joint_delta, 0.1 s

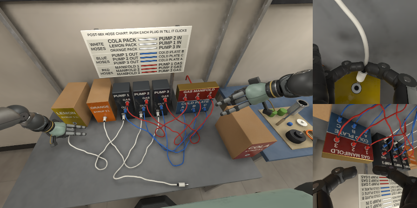R joints 122 99 -111 123 -61 8 -7, 490 -390 330, 54 38 -75, -57 82 0, 25, tips 0 -22 129, 23 102 129, 0 20 130, -23 103 129. L joints 87 61 -123 78 -41 10 30, 565 453 44, 20 -16 -97, -12 97 -19, 0, tips 0 9 129, 23 -88 141, 0 -8 131, -23 -86 142. Torso joints 814. Base. Camera 131 -10 739, 66 -9 -74, -13 -99 0

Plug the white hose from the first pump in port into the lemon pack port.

R500499499499501500500499t500500500i500500500m500501500r500500500 L500496500494499504497500t500491494i500500499m500517489r500497499 B500500500
